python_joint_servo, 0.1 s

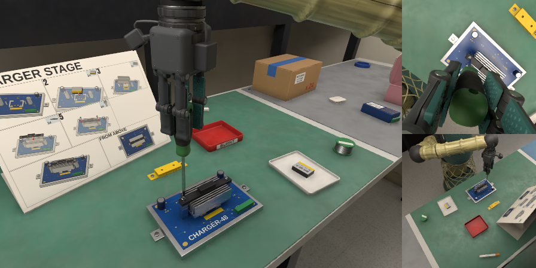R joints 122 22 88 87 -60 -101 -150, 695 44 245, 0 1 -100, 62 -78 -1, 31. Torso joints 469. Base. Camera 341 162 440, 79 -34 -51, -38 -92 3
arm.servo_j([2.135, 0.376, 1.541, 1.518, -1.046, -1.764, -2.624])
arm.gripper.move(0.031)
torso.move(0.469)
base.move(0.000, 0.000, 0.000)

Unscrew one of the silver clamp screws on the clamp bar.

arm.servo_j([2.188, 0.373, 1.470, 1.516, -1.001, -1.722, -2.207])
arm.gripper.move(0.000)
